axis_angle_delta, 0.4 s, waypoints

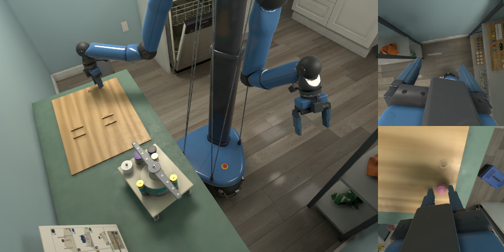R 292 -604 38, 0 0 -100, -28 -96 0, 37. L 254 497 237, 24 40 -88, 66 -73 -15, 94. Base. Camera 936 401 930, -53 -34 -78, -50 87 -4

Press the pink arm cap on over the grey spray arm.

right position: 0.0 0.0 -1.6; rotation: -0.82 -0.52 0.23 0.1
left position: 0.0 0.0 0.0
base: 0.0 0.0 0.0
